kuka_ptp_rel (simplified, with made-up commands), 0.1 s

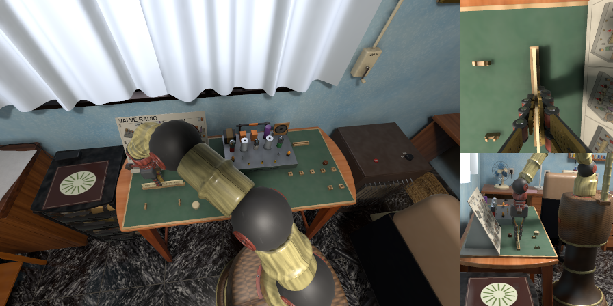R joints -37 40 30 68 -1 42 134, 571 413 55, 0 -1 -100, 99 -11 0, 4. Torso joints 263. Base. Camera 49 181 958, 56 -14 -82, -23 -97 1

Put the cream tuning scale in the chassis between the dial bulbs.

PTP_REL {A1 -0.01, A2 -0.36, A3 -0.07, A4 0.18, A5 0.01, A6 0.25, A7 0.01}
GRIP(0.5)
